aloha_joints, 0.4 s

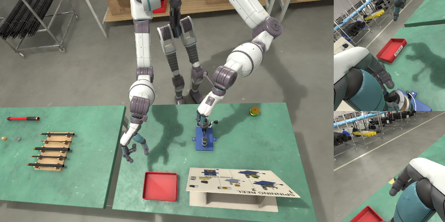R joints 38 17 13 102 -14 -78 84, 775 -546 206, 66 4 -75, 7 -100 0, 39, tips 22 17 153, 21 99 155, 8 54 93. L joints 76 21 -67 95 55 -59 9, 711 -158 180, 4 -8 -100, -54 84 -9, 30, tips 21 -32 154, 30 -83 155, 6 -83 155. Torso joints 508. Base. Camera 1130 -372 1098, -51 4 -86, 35 92 -16
[1.333, 0.361, -1.166, 1.650, 0.955, -1.034, 0.150, 0.25, 0.021, -0.032, 0.154, 0.030, -0.083, 0.155, 0.006, -0.083, 0.155, 0.668, 0.296, 0.235, 1.780, -0.244, -1.358, 1.458, 0.33, 0.022, 0.017, 0.153, 0.021, 0.099, 0.155, 0.008, 0.054, 0.093, 0.508, 0.000, 0.000, 0.000]

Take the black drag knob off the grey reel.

[1.334, 0.360, -1.167, 1.649, 0.955, -1.035, 0.151, 0.16, 0.021, -0.039, 0.154, 0.030, -0.077, 0.155, 0.006, -0.078, 0.155, 0.667, 0.296, 0.236, 1.780, -0.243, -1.358, 1.457, 0.33, 0.022, 0.017, 0.153, 0.021, 0.099, 0.155, 0.009, 0.054, 0.093, 0.508, 0.000, 0.000, 0.000]
